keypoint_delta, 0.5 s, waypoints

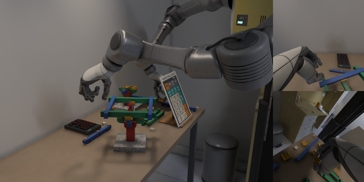R 137 441 1326, -1 100 0, 94 1 -34, 19, tips 15 31 134, 26 67 135, 6 66 135, -11 44 63. L -135 281 862, 3 92 38, 100 -4 0, 25, tips 15 -30 134, 26 -71 136, 7 -72 136, -11 -43 71. Base. Camera 1288, 0 29 96, 100 0 0

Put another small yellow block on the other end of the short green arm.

R468437504517500503483500499t501514496i499494498m500493497r500502497 L500500500504500500495500500t500501500i500500500m500500500r500500500 B500500500
